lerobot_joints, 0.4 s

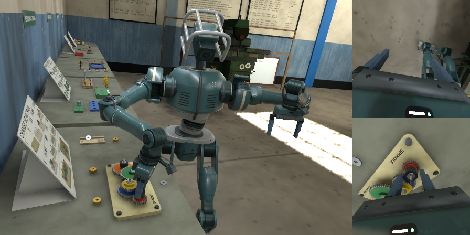R joints 80 30 -82 74 -105 99 -35, 550 -212 65, -4 -17 -99, 98 -21 0, 44. L joints 148 95 -123 132 -76 112 -139, 272 373 208, -1 0 -100, 0 -100 0, 110. Torso joints 403. Base. Camera 1277 -156 607, -94 5 -34, 2 99 10
{"right_j1.pos": 79.8, "right_j2.pos": 30.1, "right_j3.pos": -81.9, "right_j4.pos": 73.6, "right_j5.pos": -105.0, "right_j6.pos": 98.5, "right_j7.pos": -35.3, "right_grip.pos": 40, "left_j1.pos": 147.8, "left_j2.pos": 95.5, "left_j3.pos": -122.5, "left_j4.pos": 132.1, "left_j5.pos": -75.6, "left_j6.pos": 112.1, "left_j7.pos": -138.9, "left_grip.pos": 100, "t1.pos": 402.6, "forward.pos": 0.0, "left.pos": 0.0, "turn_left.pos": 0.0}

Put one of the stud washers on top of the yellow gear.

{"right_j1.pos": 82.0, "right_j2.pos": 32.2, "right_j3.pos": -80.8, "right_j4.pos": 76.5, "right_j5.pos": -103.4, "right_j6.pos": 101.4, "right_j7.pos": -34.9, "right_grip.pos": 40, "left_j1.pos": 147.8, "left_j2.pos": 95.5, "left_j3.pos": -122.5, "left_j4.pos": 132.2, "left_j5.pos": -75.5, "left_j6.pos": 112.1, "left_j7.pos": -138.8, "left_grip.pos": 100, "t1.pos": 402.7, "forward.pos": 0.1, "left.pos": 0.1, "turn_left.pos": 0.0}
